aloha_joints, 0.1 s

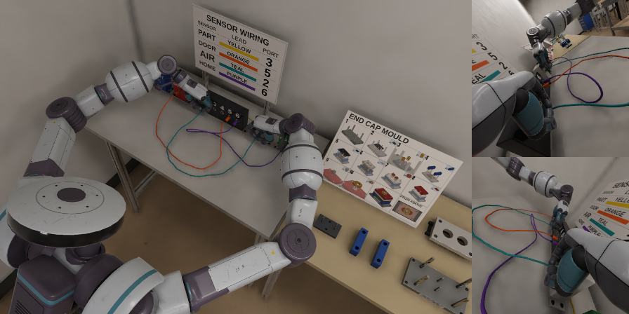R joints 122 35 -78 67 126 -66 -61, 903 -85 56, 5 26 -96, 7 96 26, 0, tips 25 47 133, 27 68 136, 9 56 80. L joints 117 45 -70 73 120 -66 -59, 891 192 54, 12 -25 -96, -18 95 -27, 0, tips 25 -47 133, 27 -67 137, 9 -56 79. Torso joints 268. Base. Camera 52 -507 1183, 51 31 -80, 57 -82 5
[2.036, 0.780, -1.216, 1.283, 2.095, -1.156, -1.027, 0.00, 0.025, -0.047, 0.133, 0.027, -0.067, 0.137, 0.009, -0.056, 0.079, 2.128, 0.605, -1.357, 1.173, 2.194, -1.160, -1.070, 0.00, 0.025, 0.047, 0.133, 0.027, 0.068, 0.136, 0.009, 0.056, 0.080, 0.268, 0.000, 0.000, 0.000]

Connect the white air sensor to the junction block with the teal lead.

[2.034, 0.791, -1.213, 1.304, 2.092, -1.150, -1.015, 0.00, 0.025, -0.055, 0.130, 0.029, -0.060, 0.132, 0.009, -0.055, 0.080, 2.129, 0.619, -1.355, 1.199, 2.190, -1.153, -1.056, 0.00, 0.025, 0.055, 0.130, 0.029, 0.060, 0.131, 0.009, 0.056, 0.079, 0.268, 0.000, 0.000, 0.000]
